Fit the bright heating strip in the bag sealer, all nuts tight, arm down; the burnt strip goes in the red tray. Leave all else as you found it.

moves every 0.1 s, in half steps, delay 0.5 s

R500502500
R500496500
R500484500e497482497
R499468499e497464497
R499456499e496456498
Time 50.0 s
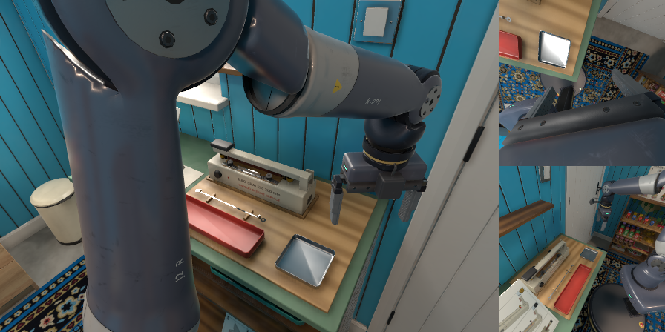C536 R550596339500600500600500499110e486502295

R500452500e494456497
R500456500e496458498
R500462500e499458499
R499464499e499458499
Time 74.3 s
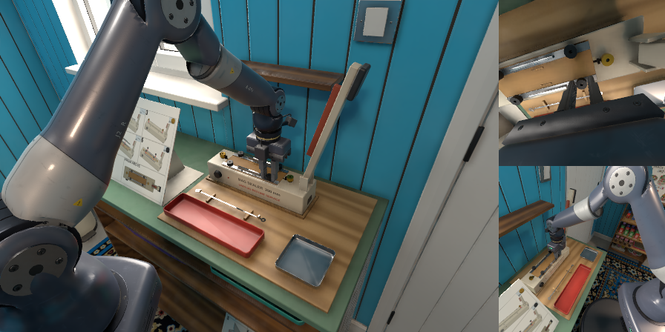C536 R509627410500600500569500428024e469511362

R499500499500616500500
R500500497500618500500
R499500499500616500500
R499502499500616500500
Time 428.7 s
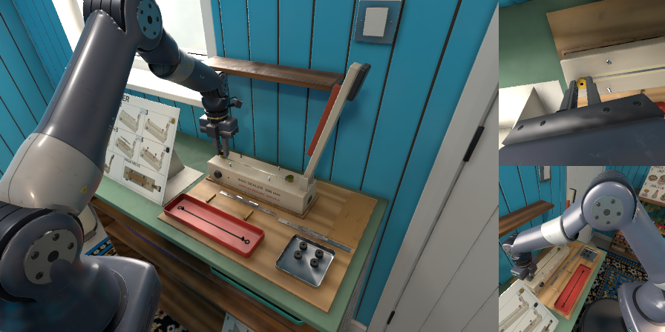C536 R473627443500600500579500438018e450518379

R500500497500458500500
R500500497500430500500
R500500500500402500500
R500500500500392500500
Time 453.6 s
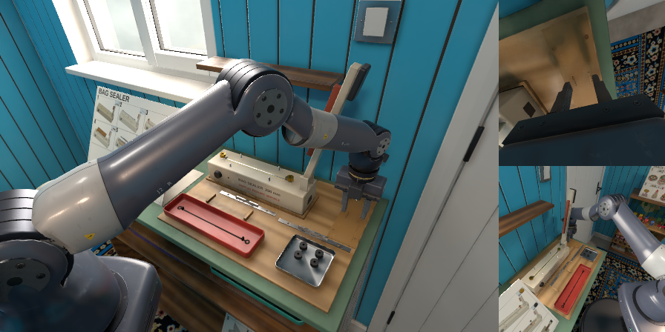C536 R565644387500600500583500444041e500544352

hold
R497504500500500500485
hold
hold
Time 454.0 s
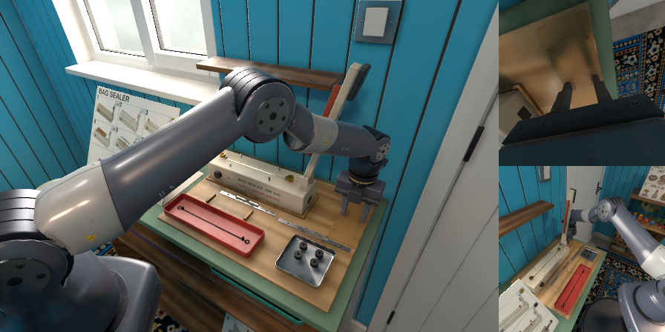C536 R565647387500600500583500444041e501546352

hold
hold
R499494499
R497482497
R492466488500510500500
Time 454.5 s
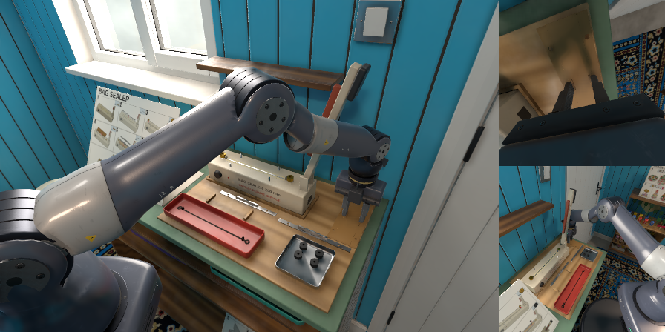C536 R565647387500600500583500444035e501546352

R484454477500524500500
R469456458500538500500
R457464439500548500500
R451474433500552500500
R450482440500550500500
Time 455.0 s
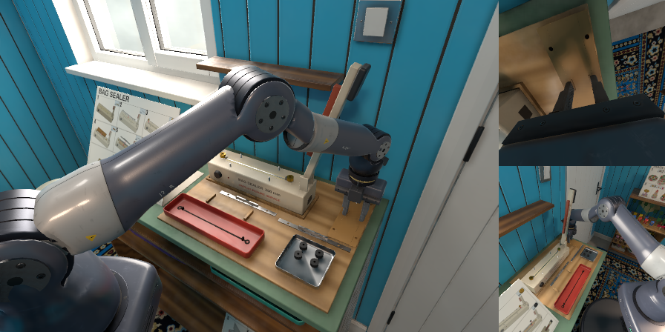C536 R564644386500600500583500444035e500542351

R444486454500550500500
R439486470501550501500
R434486488500550503500
R431486505499552501500
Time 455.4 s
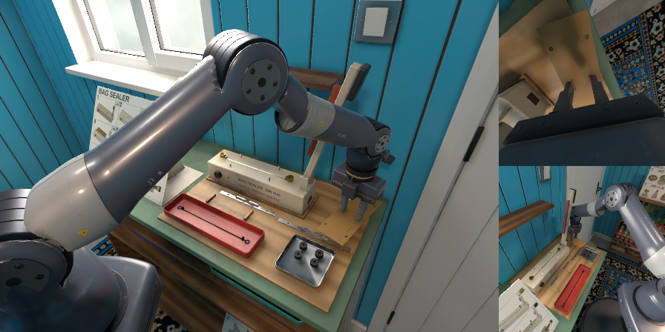C536 R557635376500600500561500421035e495525345

R421484524500560500500
R412482538500568500500
R408482548500570500500
R405484556501568501500
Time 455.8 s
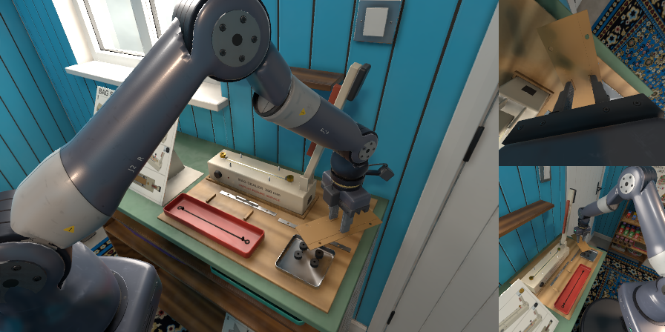C536 R545632367500600501527501404035e489514341

R409484561501556501500
R416482562501540501500
R428484564500520500500
R440484567500508500500
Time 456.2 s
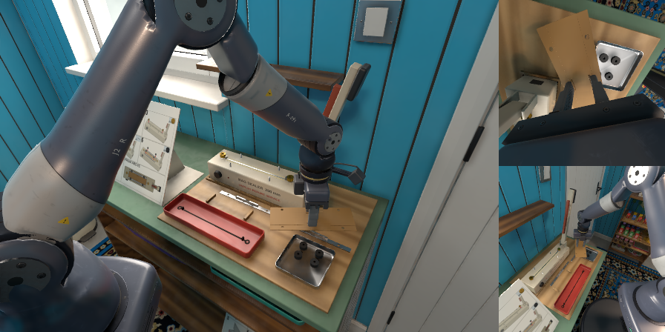C536 R527628374500600500479500402035e478505345

R454486571
R465486574
R480486584
R493488595
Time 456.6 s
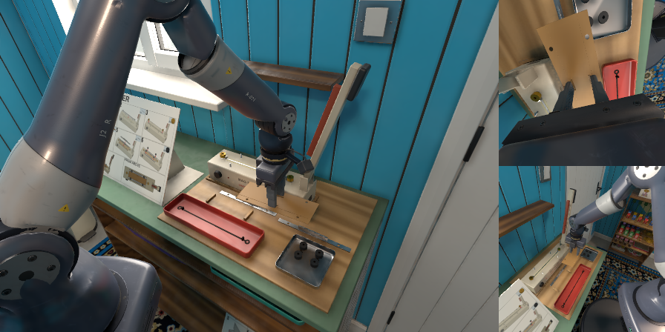C536 R508624388500600500445500416035e467501351

R498496589
R500506576
R502520555501500501500
R500530530
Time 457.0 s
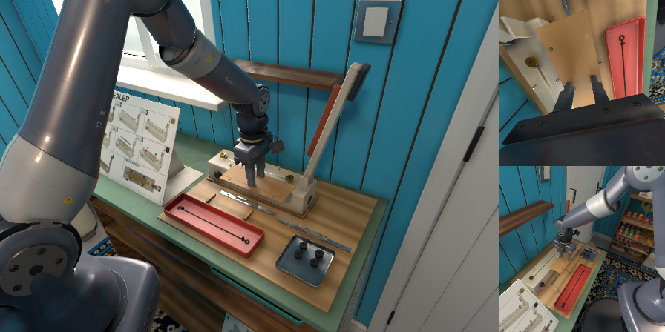C536 R499620404501600500444500417035e461503358

R501522513
R500508503
hold
hold
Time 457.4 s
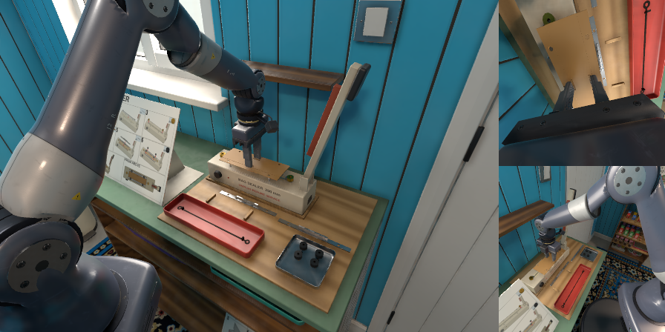C536 R498620423500600500444500417035e462511368

hold
hold
hold
R500500497
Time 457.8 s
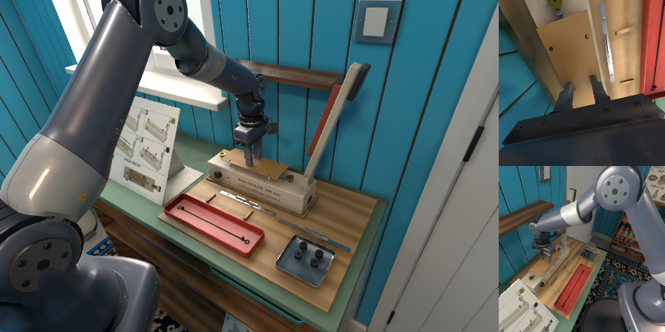C536 R498624426500600500444500417035e462513370

hold
R500502497
R500502497
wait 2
R500506497
R500510497
R499510499
R500508500
R500510500
R500510497
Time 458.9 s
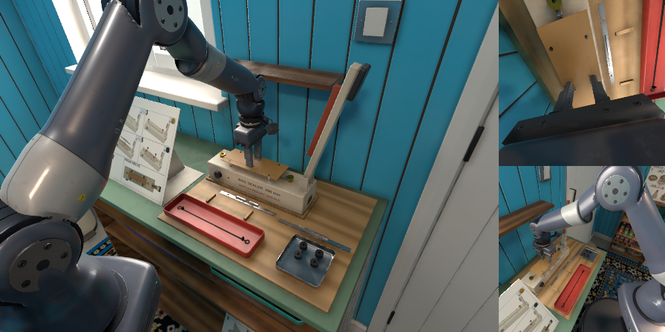C536 R499624426500600500444500417035e463513369

R500508497
R499510499
R499510499
R499508499
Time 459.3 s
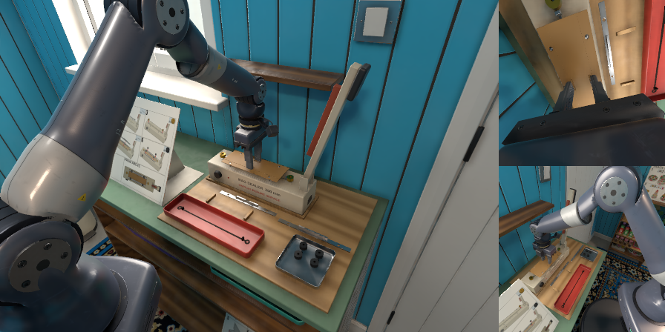C536 R499626426500600500444500417035e463515370

hold
hold
hold
R500502497501498499510
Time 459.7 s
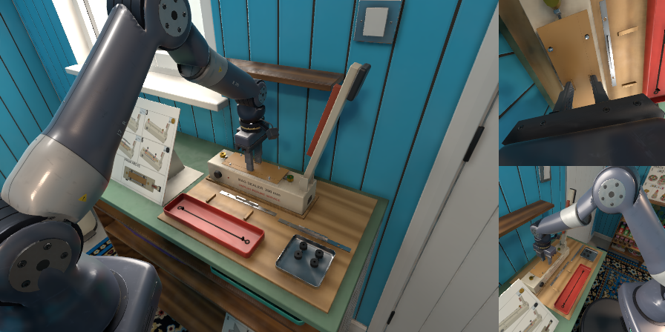C536 R499628426500600500444500417035e463516371

R500502497501498499506
R499500499500500500500
hold
R499496499
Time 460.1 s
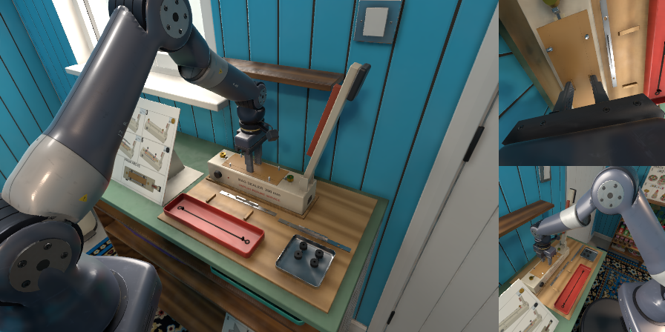C536 R499628426500600500444500417035e464516371

R500486497
R500474492
R501468480
R499474460
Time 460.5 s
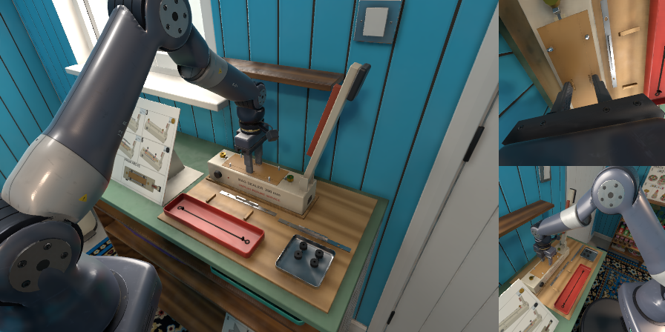C536 R499628426500600500444500417041e463516371

R497492432
R499508414
R503520410
R510528414
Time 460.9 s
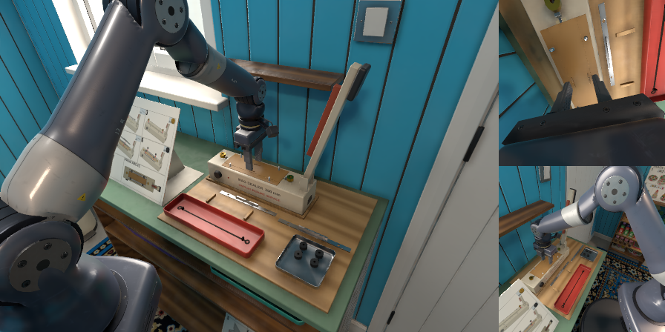C536 R499623424500600500444500417041e462512368

R524530420
R538530426
R550530434
R566532439
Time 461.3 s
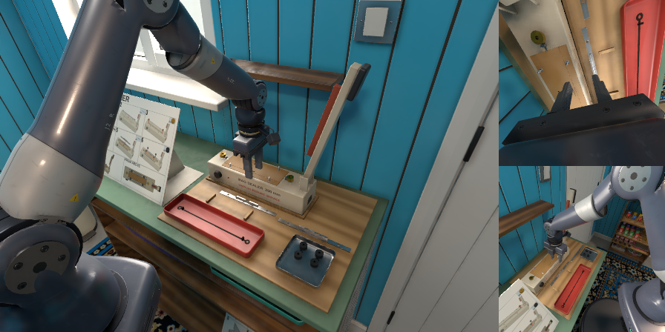C536 R499624407500600501444501417041e463505360

R581534443
R590534446499500499500
R587532452
R578528460
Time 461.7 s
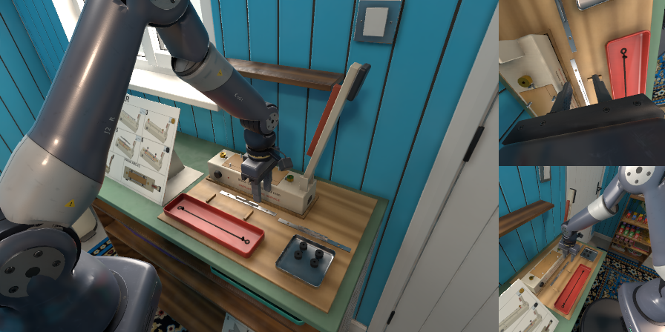C536 R507630391500600501444501417041e470505354

R559522469
R538514479
R516506491
R504502499
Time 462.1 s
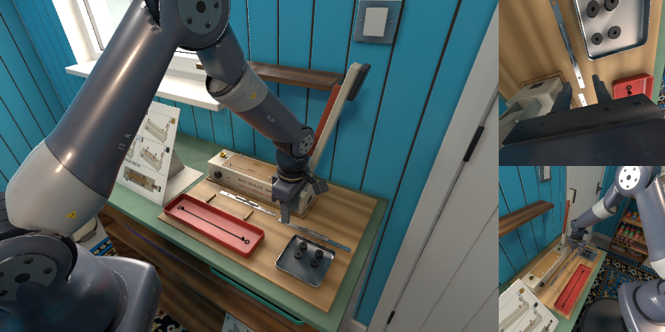C536 R526638379500600500444500417041e483513349

hold
hold
hold
hold
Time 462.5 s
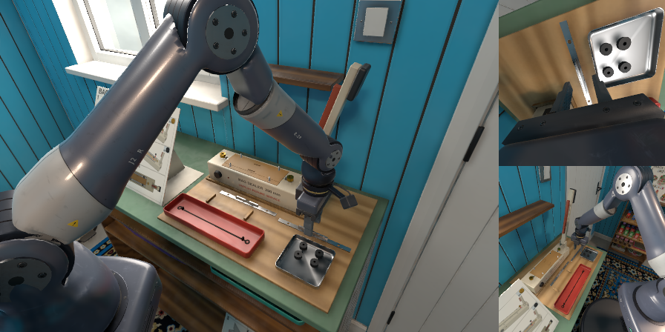C536 R535641374500600500444500417041e488517347

R497500500
hold
R499502501
R499502501
hold
R499500499500500500472
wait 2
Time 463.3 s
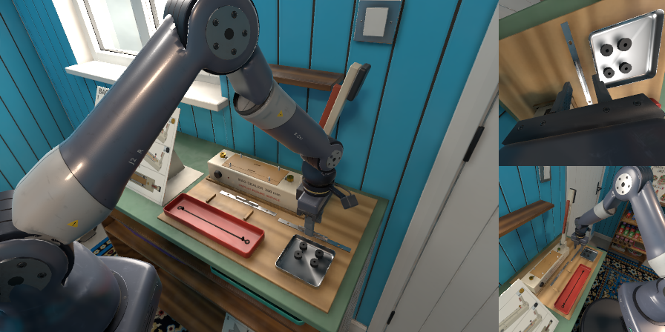C536 R535641374500600500444500417041e488517347

hold
hold
hold
hold
R499508499
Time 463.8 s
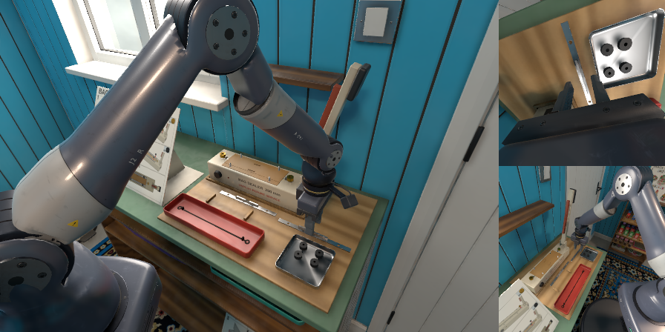C536 R535641374500600500444500417027e488517347

R499516499
R499520499
R499518499
R500516500
R499514501
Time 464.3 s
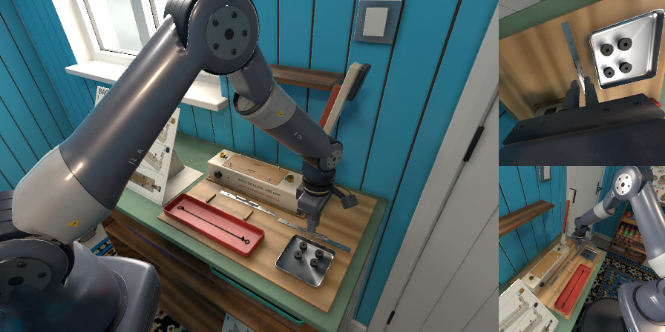C536 R535641374500600500444500417013e488517347

hold
R499504499
hold
hold
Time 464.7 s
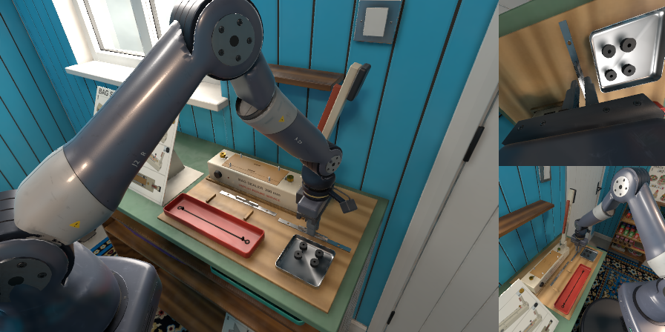C536 R535645374500600500444500417013e490520348

R499500499500500500487
hold
hold
hold
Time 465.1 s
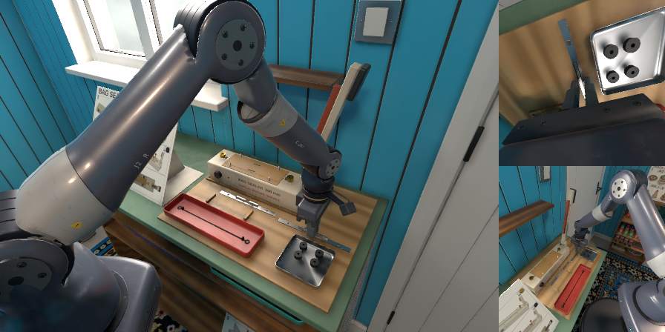C536 R535646374500600500444500417013e490521348

hold
R497492500
R497480500
R488466505
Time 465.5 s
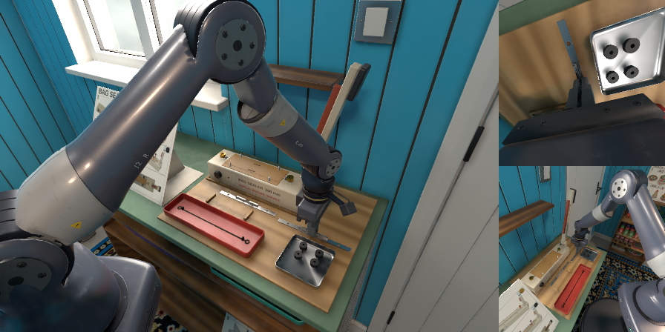C536 R535646374500600500444500417003e490521348

R476456512
R451454524
R428456534
R414462542
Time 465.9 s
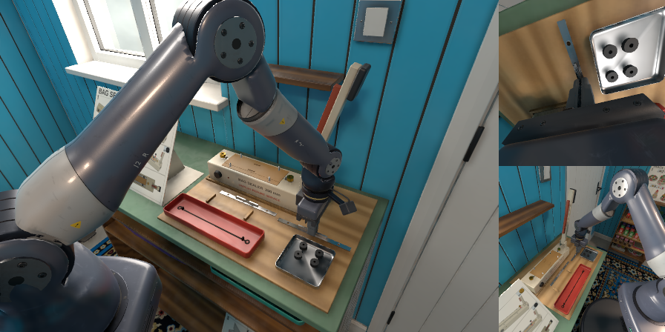C536 R535644374500600500444500417003e489519348

R409470546
R418474550
R429476553
R446478559
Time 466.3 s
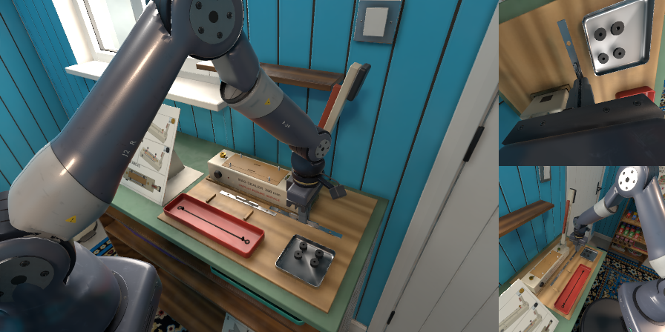C536 R525634379501600500444500417003e480510349

R458478564
R472478573
R483478579
R496478589
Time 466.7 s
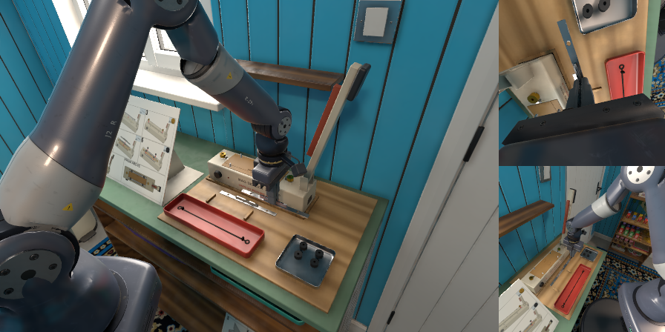C536 R507627391501600500444500417003e468503353

R507480598
R511488594504500499500
R510498581509500495500
R507512557509500495500
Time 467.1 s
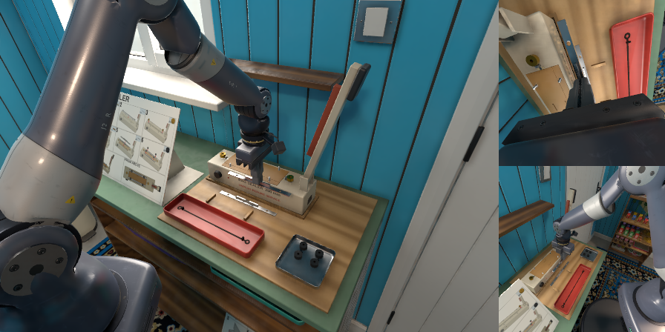C536 R500622406500600500444500417003e463504359

R504524534
R502520514
hold
R500502497
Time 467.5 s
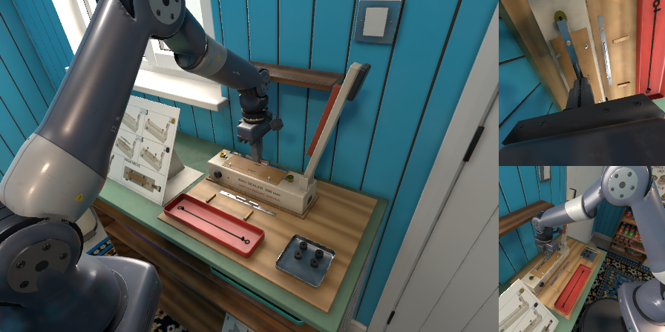C536 R502619427502600502444503417003e463512368

hold
hold
hold
hold
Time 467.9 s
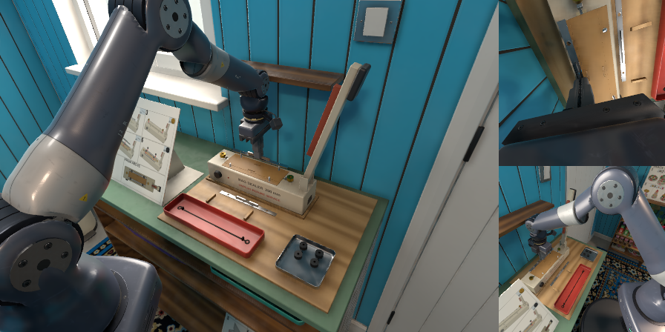C536 R502623432503600504444505417003e463516371

R500500497
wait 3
R500504497
R501508499
R501512499
R501512499
R500510500
R501510501
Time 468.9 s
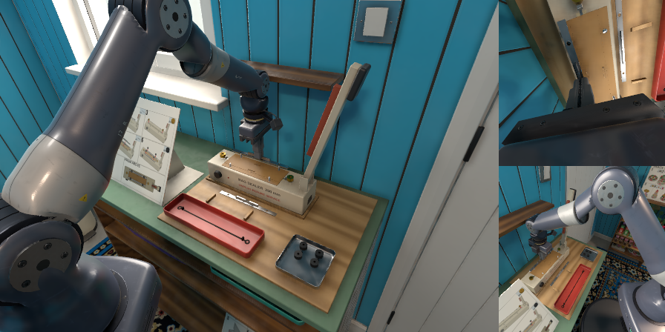C536 R503623431503600504444505417003e464516371

R501512501
R501512501501500499500
R501508501
hold
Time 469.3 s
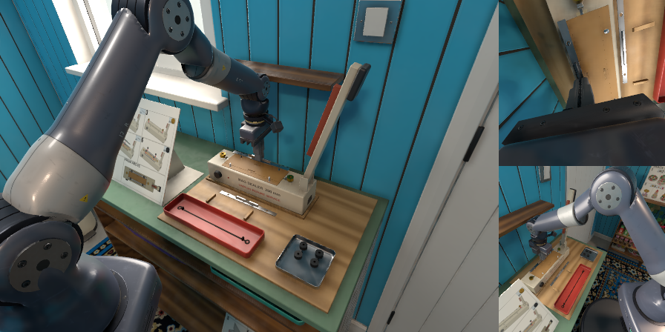C536 R503625431503600504444505417003e464517372

hold
R500502500500500500500
hold
hold
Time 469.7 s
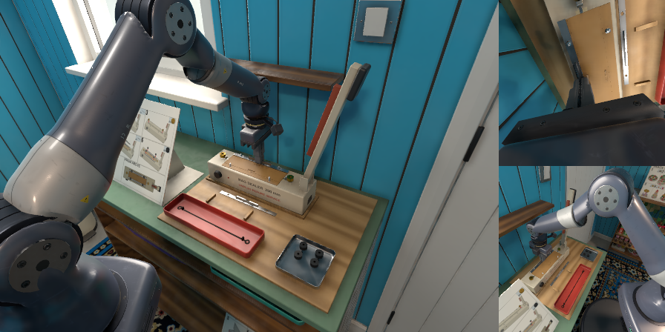C536 R503627432503600504444505417003e465518373

hold
R499500499500500500500
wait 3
R500502497500500500510
hold
hold
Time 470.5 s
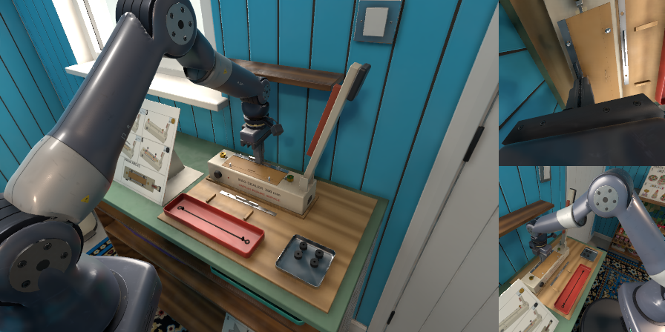C536 R503627432502600503444504417003e465519373

R499500499
hold
R500490500501500499500
R500480500
R495472486
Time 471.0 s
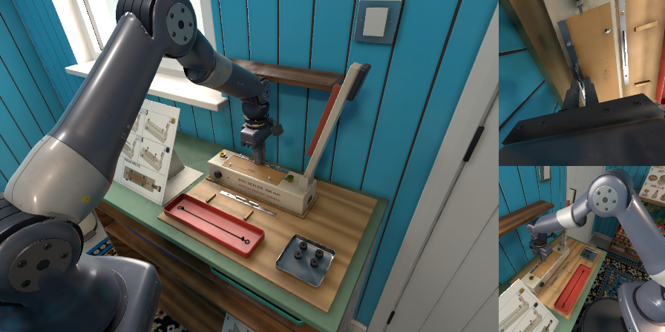C536 R503627431502600503444504417013e465519373

R487468468499500501500
R476466448496500504500
R470468432494500505500
R471478431
R472490438
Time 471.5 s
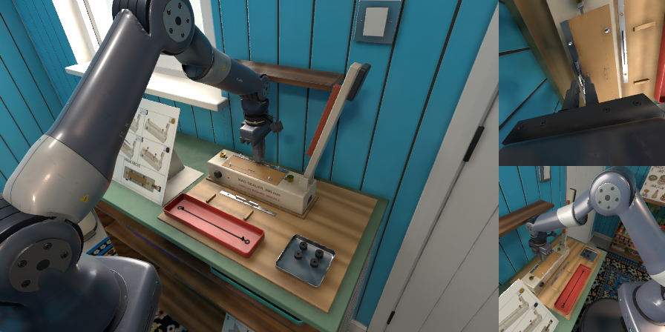C536 R503623431503600504444505417013e464516371

R476510448499498501500
R480528455
R486550467
R489564477
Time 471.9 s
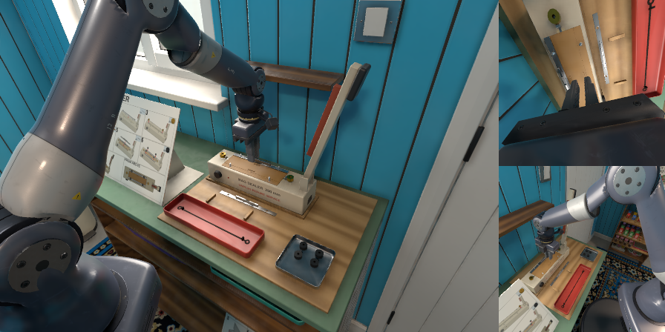C536 R497617418500600501444501417013e460505363

R495572486
R497574491
R497564497
R499546499
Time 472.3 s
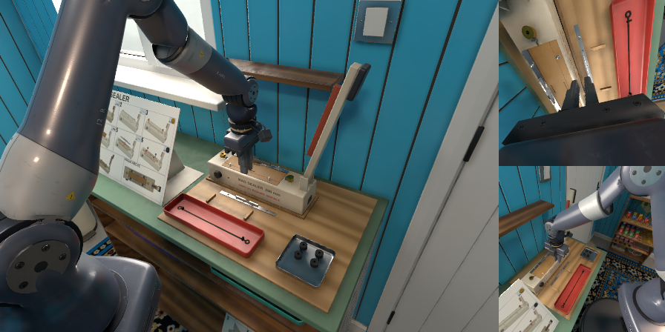C536 R493622408500600501444500417013e459503360

R500524500
hold
R499502499
hold
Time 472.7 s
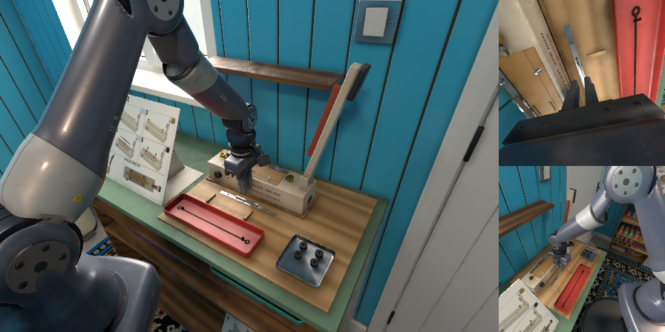C536 R492638406500600500444500417013e464511366

hold
R500508500
R501516499
R500520497
R499518499
R499516499
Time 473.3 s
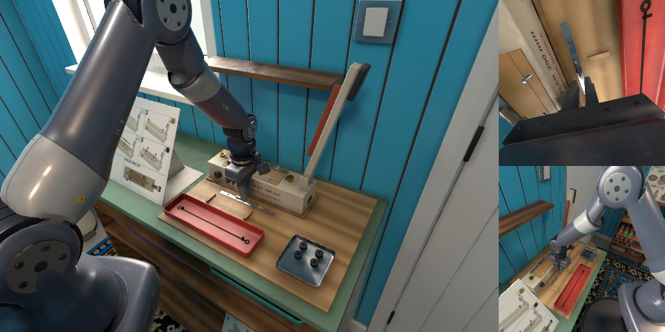C536 R492641407500600500444500417013e465513367

R499514499
hold
hold
hold
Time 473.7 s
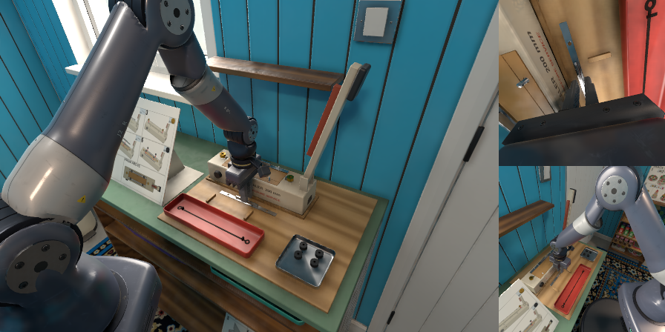C536 R492644406500600500444500417013e466515369

R500502500500500500487
hold
hold
hold
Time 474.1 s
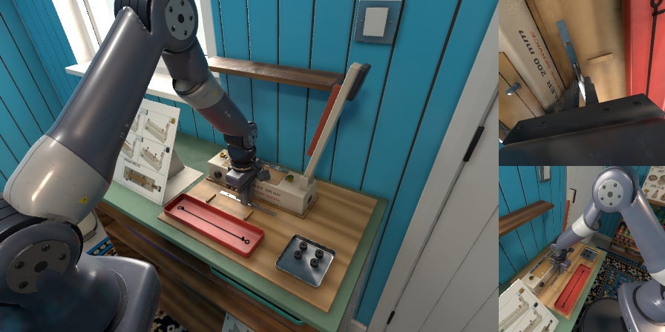C536 R492646406500600500444500417013e466516370

R500496497
R500484497
R500468500
R500452500
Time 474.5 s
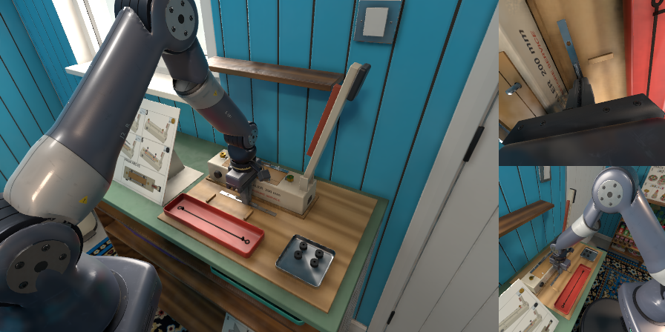C536 R492646407500600500444500417003e466516370

R500440503
R501428507
R502428514
R504442521
